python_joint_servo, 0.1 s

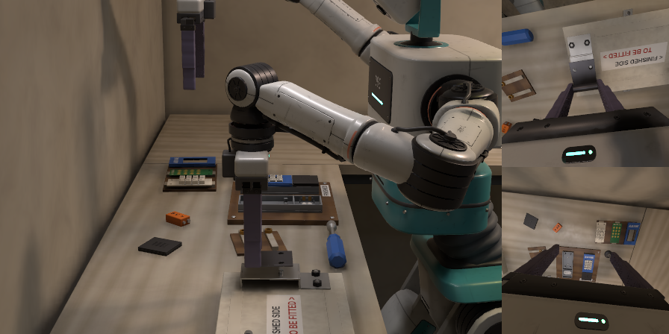R joints 131 23 -110 69 -54 101 -130, 500 -160 268, 0 0 -100, -13 -99 0, 128. L joints 85 69 -69 111 -86 106 -142, 406 344 86, -1 0 -100, 8 100 0, 58. Torso joints 304. Base. Camera 471 1493 560, -5 -96 -28, -100 5 0
right.servo_j([2.290, 0.408, -1.924, 1.213, -0.950, 1.768, -2.265])
right.gripper.move(0.128)
left.servo_j([1.477, 1.197, -1.207, 1.933, -1.500, 1.847, -2.484])
left.gripper.move(0.058)
torso.move(0.304)
base.move(0.000, 0.000, 0.000)

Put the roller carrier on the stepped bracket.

left.servo_j([1.473, 1.196, -1.209, 1.930, -1.504, 1.843, -2.484])
left.gripper.move(0.048)
